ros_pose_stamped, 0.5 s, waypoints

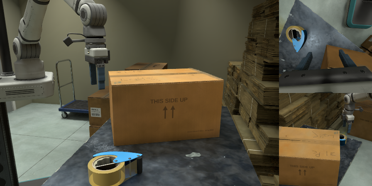R 334 -565 252, 0 0 -100, -15 99 0, 78. Camera 224 -1342 413, 31 92 -25, 95 -32 -1
pose: {position: {x: 0.3339, y: -0.5646, z: 0.2521}, orientation: {x: 0.076, y: -0.997, z: 0.000, w: 0.000}}
gripper: {position: 0.0777}

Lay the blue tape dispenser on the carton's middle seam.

pose: {position: {x: 0.3086, y: -0.7108, z: 0.1086}, orientation: {x: 0.106, y: -0.994, z: 0.002, w: 0.000}}
gripper: {position: 0.0517}
